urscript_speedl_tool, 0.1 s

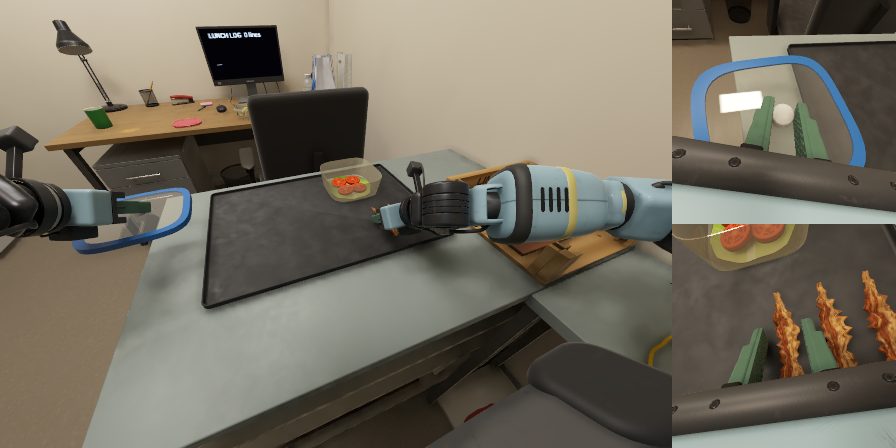R 122 357 436, -26 67 69, 94 0 35, 38. L -368 245 329, 2 59 81, 100 0 -2, 22. Base. Head -22 41. Camera 376, 0 66 75, 100 0 0

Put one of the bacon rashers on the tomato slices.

speedl(in_tool([0.002, -0.005, 0.002, -0.02, -0.03, -0.02]), a=5) # right
rq_move(239) # right
speedl(in_tool([0.000, 0.000, 0.000, 0.00, 0.00, 0.00]), a=5) # left
rq_move(223) # left
set_base([0.000, 0.000, 0.00])
set_head([0.00, 0.00])
